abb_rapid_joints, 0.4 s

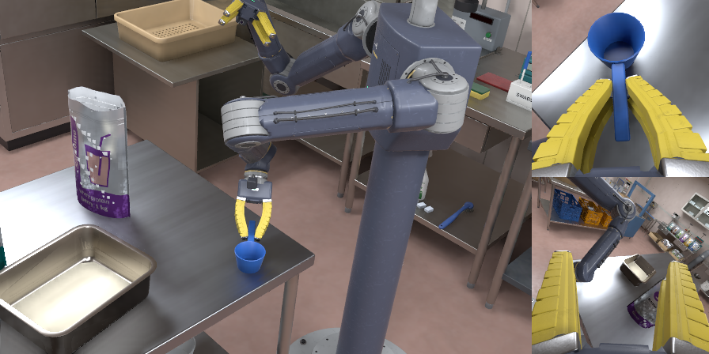R joints 26 39 19 128 -91 102 -77, 410 -252 470, 15 98 -15, 91 -7 41, 110. L joints 85 -1 -133 105 -139 116 153, 428 121 33, 14 69 -71, 98 -18 1, 14. Camera 713 1539 1163, -18 -82 -54, -98 17 7
T_ROB_R: MoveAbsJ [25.9,38.6,19.2,127.7,-91.3,101.7,-77.3], vmax, fine, tool0;
T_ROB_R: g_MoveTo 110.1;
T_ROB_L: MoveAbsJ [84.6,-1.2,-133.3,104.7,-138.6,115.5,153.5], vmax, fine, tool0;
T_ROB_L: g_MoveTo 13.7;

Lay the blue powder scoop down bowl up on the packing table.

T_ROB_L: MoveAbsJ [84.6,-1.4,-133.4,104.5,-138.3,115.7,153.0], vmax, fine, tool0;
T_ROB_L: g_MoveTo 44.0;
